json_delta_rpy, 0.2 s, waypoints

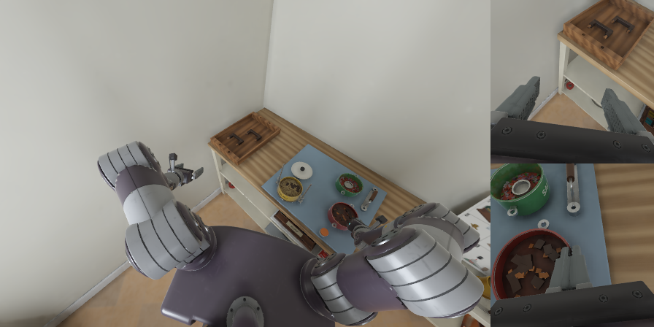R 367 -433 867, 64 -31 -70, -43 -90 0, 4. L 380 388 987, 78 3 -62, 3 -100 -1, 94. Base. Camera 12 19 1648, 57 15 -81, 26 -97 0

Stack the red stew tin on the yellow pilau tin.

{"right": {"position": {"x": 0.6, "y": 4.3, "z": 25.0}, "rotation": {"roll": 0.5, "pitch": 0.2, "yaw": 0.5}, "grip": 0.00}, "left": {"position": {"x": 0.1, "y": -0.7, "z": 0.2}}, "base": {"forward": 0.1, "left": 0.1, "turn_left": 0.0}}
